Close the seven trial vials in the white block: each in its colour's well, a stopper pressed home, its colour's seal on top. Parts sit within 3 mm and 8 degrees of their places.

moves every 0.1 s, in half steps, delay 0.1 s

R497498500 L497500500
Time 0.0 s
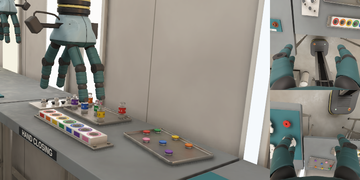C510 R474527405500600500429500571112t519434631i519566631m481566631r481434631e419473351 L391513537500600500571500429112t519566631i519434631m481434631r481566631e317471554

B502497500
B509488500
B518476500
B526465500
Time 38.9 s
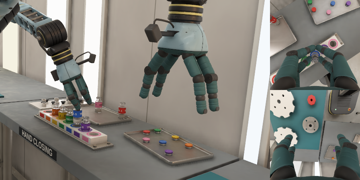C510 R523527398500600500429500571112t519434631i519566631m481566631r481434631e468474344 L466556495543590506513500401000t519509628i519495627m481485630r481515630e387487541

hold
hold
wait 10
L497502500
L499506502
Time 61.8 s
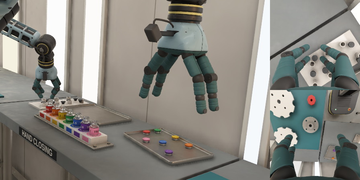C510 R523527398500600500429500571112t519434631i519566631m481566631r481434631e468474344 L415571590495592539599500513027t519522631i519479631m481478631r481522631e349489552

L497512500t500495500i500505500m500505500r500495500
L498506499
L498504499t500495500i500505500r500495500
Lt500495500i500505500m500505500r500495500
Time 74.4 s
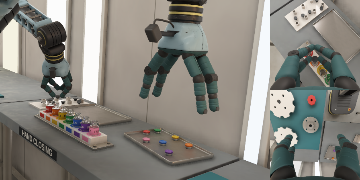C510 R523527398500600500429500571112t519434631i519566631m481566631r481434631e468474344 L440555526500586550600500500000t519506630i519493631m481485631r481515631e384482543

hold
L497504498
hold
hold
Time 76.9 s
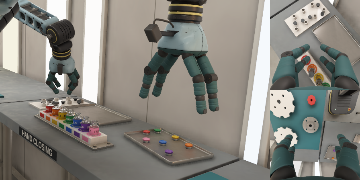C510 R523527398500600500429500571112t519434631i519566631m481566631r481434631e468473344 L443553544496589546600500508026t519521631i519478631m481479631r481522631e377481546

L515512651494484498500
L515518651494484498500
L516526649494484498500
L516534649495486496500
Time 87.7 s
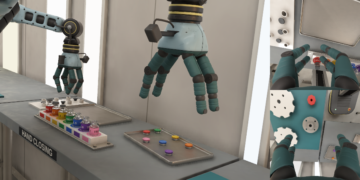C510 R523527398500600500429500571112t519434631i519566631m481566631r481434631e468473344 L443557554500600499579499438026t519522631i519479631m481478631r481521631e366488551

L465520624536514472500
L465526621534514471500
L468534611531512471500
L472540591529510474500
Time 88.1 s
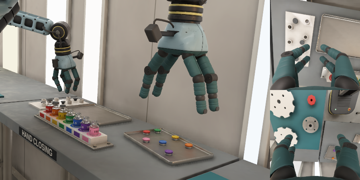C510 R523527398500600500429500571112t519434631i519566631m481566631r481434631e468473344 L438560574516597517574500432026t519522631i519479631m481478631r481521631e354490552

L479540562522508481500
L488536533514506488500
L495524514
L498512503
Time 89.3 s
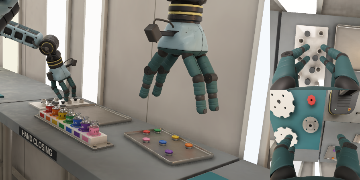C510 R523527398500600500429500571112t519434631i519566631m481566631r481434631e468473344 L436571585527592527570500429026t519522631i519479631m481478631r481521631e351495552

L498514499t500495500i500506500m500505500r500495500
L498508499
Lt500495500m500505500r500495500
Lt500495500i500506500m500505500r500495500
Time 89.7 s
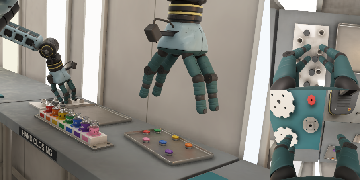C510 R523527398500600500429500571112t519434631i519566631m481566631r481434631e468473344 L436573585527592528570500429017t519517631i519484631m481482631r481517631e351495552

Lt500495500i500506500m500506500r500495500
L497504500t500495500i500506500r500495500
Lt500495500i500506500m500501500r500500499
Lt500495500i500506500r500500499
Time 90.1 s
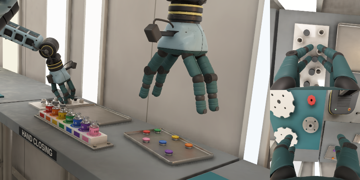C510 R523527398500600500429500571112t519434631i519566631m481566631r481434631e468473344 L436573585527592528570500429005t519511631i519490631m481484632r481516632e351495552

Lt500495500i500506500m500500499
Lt500495500
Lt500498499i500504498m500506499r500495499
Lt500498498i500504497m500507498
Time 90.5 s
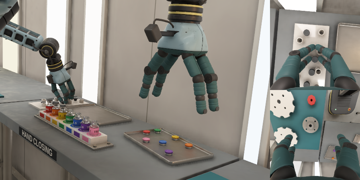C510 R523527398500600500429500571112t519434631i519566631m481566631r481434631e468473344 L436573585527592528570500429000t519507632i519494632m481484631r481516631e352495552

Lt500497498i500506497m500508498r500493499
hold
hold
L497496500
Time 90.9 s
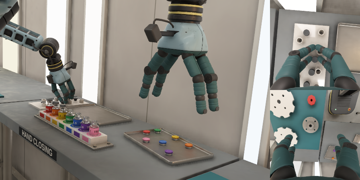C510 R523527398500600500429500571112t519434631i519566631m481566631r481434631e468473344 L436573585527592527570500429000t519507631i519494631m481485631r481515631e351495552

L498484496m500507498
L502464481r500494498
L508444459
L519438424
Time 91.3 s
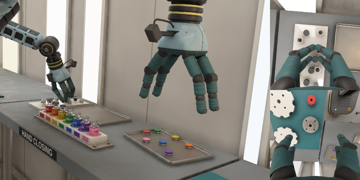C510 R523527398500600500429500571112t519434631i519566631m481566631r481434631e468473344 L437569583528592527570500429000t519507631i519494631m481485631r481515631e350493552

L527440396
L533450378i500505498
L535458366
L535466362i500504498e548476496
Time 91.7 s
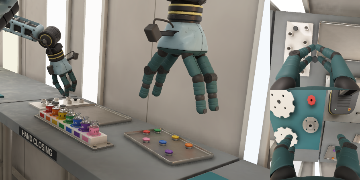C510 R523527398500600500429500571112t519434631i519566631m481566631r481434631e468473344 L442560565528592528570500429000t519507631i519494631m481485631r481515631e352490552

L535472359t500498499
L536476357
L536480357
L538484359
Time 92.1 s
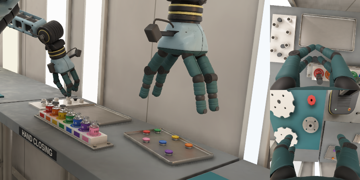C510 R523527398500600500429500571112t519434631i519566631m481566631r481434631e468474344 L448556543527592528570501429000t519507631i519494631m481485631r481515631e362487551

L538488359498500499500
L536492357
L535496359
L530502373
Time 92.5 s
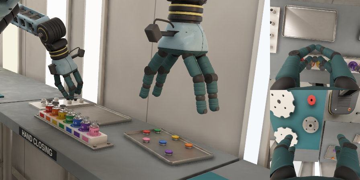C510 R523527398500600500429500571112t519434631i519566631m481566631r481434631e468474344 L454554520528592528571500429000t519507631i519495631m481485631r481515631e377486547

L526508395
L515512429
L507514463
L501510486
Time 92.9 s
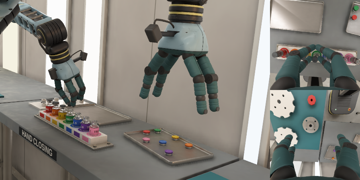C510 R523527398500600500429500571112t519434631i519566631m481566631r481434631e468474344 L458556506528592528571500429000t519507631i519495631m481485631r481515631e387487541

Lt500498499
hold
L497500500
Li500503498
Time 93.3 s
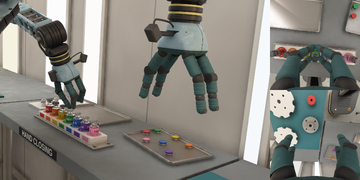C510 R523527398500600500429500571112t519434631i519566631m481566631r481434631e468474344 L458557506528592527570500429000t519508631i519495631m481485631r481515631e388488541

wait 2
L499502502
L502504501
L502510501
L500512500
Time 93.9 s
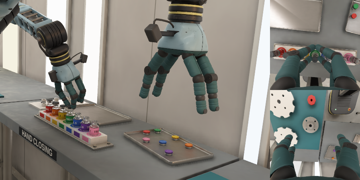C510 R523527398500600500429500571112t519434631i519566631m481566631r481434631e468474344 L458557506528592527570500429000t519507631i519494630m481485631r481515631e388488541

L497514500t500502500i500499500m500505499r500496499
L497512500t500508500i500492500m500501499r500500499
Lt500511501i500488501m500498500r500502500
Li500489501m500498500
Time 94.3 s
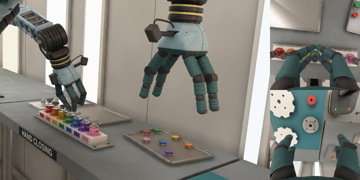C510 R523527398500600500429500571112t519434631i519566631m481566631r481434631e468474344 L458560506528592527570500429005t519512631i519491630m481485631r481516631e388489541

Lm500498500r500502500
Li500497500
Lr500501500
hold
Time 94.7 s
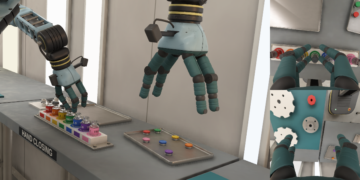C510 R523527398500600500429500571112t519434631i519566631m481566631r481434631e468474344 L458560506528592527570500429020t519518631i519482631m481482631r481518631e388489541

L496490502500498500500t500499500i500501500
L492474507
L480462530501492498500t500503500i500497500m500496500r500503500e475476514
L459460562502486497500i500496500e447474528
L441470593504480498500r500503500e421476539
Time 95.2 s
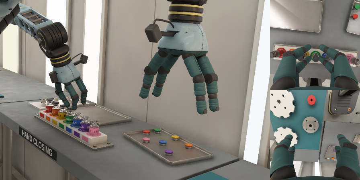C510 R523527398500600500429500571112t519434631i519566631m481566631r481434631e468473344 L457556508527592528572500431022t519519632i519481631m481481631r481519631e385487543

L427482615504476498500e401484543
L421492626504474498500
L419500629504472498500
L419506629504472498500
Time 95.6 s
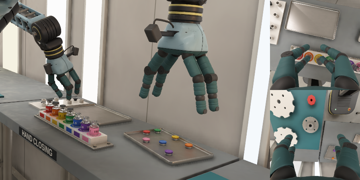C510 R523527398500600500429500571112t519434631i519566631m481566631r481434631e468473344 L446553527525591533580500440026t519521632i519479631m481478631r481521631e368485550

L419510629507472498500
L419516629507472498500
L419520629507472498500e408510504
L419524629507474498500
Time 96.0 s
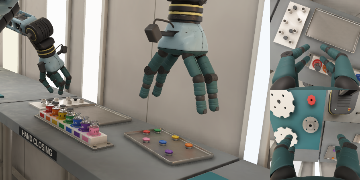C510 R523527398500600500429500571112t519434631i519566631m481566631r481434631e468473344 L434555547521590539588500453027t519521632i519478631m481478631r481521631e351487552

L420528628507474498500
L423534620507474498500
L430544608508476499500
L446546582508480499500
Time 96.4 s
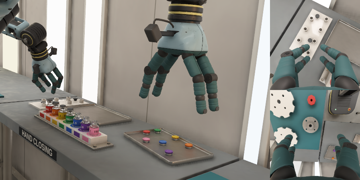C510 R523527398500600500429500571112t519434631i519566631m481566631r481434631e468474344 L422560567516588544594499466027t519521632i519478631m481478631r481521631e339490551

L465542551506486499500
L481532526
L491520508
hold
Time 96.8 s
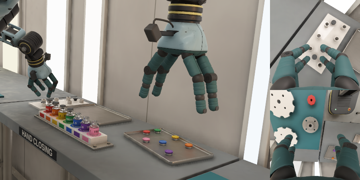C510 R523527398500600500429500571112t519434631i519566631m481566631r481434631e468474344 L416566576513587548596500473027t519521632i519478631m481478631r481521631e337492551

hold
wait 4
L500498500
hold
hold
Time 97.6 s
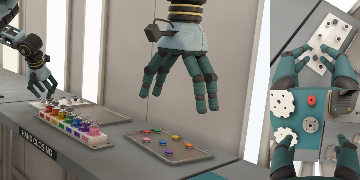C510 R523527398500600500429500571112t519434631i519566631m481566631r481434631e468474344 L416567576513587548596500474027t519521632i519478631m481478631r481521631e337492551

L498498499
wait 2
L498510499
L498522499
L498528499e513504502
L498528499
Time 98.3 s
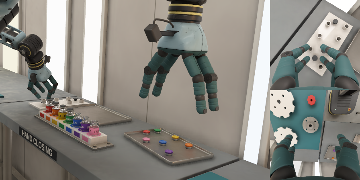C510 R523527398500600500429500571112t519434631i519566631m481566631r481434631e468474344 L417569576513587548596500474027t519521632i519478631m481478631r481521631e338493551

L498520499
L497516498t500494500i500506500m500505500r500494500
hold
L498506499t500494500m500505500r500494500
